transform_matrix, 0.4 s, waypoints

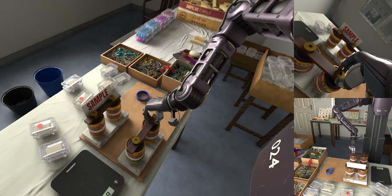R 341 -251 173, 0 0 -100, 100 -5 0, 21, tips 13 22 104, 20 57 106, 5 55 106, -9 36 47, -18 35 43. Base. Camera 222 107 693, 26 -63 -73, -89 -46 8
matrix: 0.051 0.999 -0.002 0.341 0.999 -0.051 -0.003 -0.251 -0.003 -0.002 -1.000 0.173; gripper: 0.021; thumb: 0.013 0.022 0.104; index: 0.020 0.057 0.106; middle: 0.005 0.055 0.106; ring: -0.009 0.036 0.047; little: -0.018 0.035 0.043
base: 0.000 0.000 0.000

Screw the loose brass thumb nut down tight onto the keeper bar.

matrix: -0.667 0.745 0.000 0.341 0.745 0.667 -0.003 -0.250 -0.003 -0.002 -1.000 0.173; gripper: 0.035; thumb: 0.013 0.016 0.105; index: 0.020 0.063 0.106; middle: 0.005 0.063 0.106; ring: -0.009 0.035 0.051; little: -0.017 0.033 0.045
